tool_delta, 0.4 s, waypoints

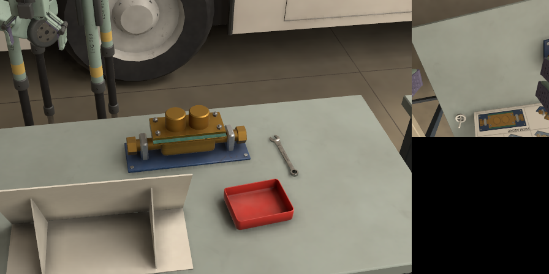R -406 825 1320, 0 100 0, 100 0 -3, 120. Base. Camera 1130, 2 65 76, 100 -3 0

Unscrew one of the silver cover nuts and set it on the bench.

R500500500 B527575509
